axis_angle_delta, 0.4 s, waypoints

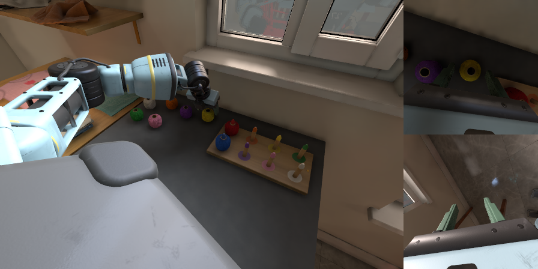R 312 -376 655, 48 0 -87, -87 1 -48, 60. L 616 465 807, 41 13 -90, 34 -94 1, 71. Base. Head 46 46. Camera 186 58 1264, 49 50 -72, 72 -70 0

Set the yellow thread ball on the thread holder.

right position: 0.0 0.0 0.0
left position: 0.4 0.1 -2.8; rotation: 0.11 -0.99 0.04 0.1; gripper: 6.8
base: 0.0 0.0 0.0
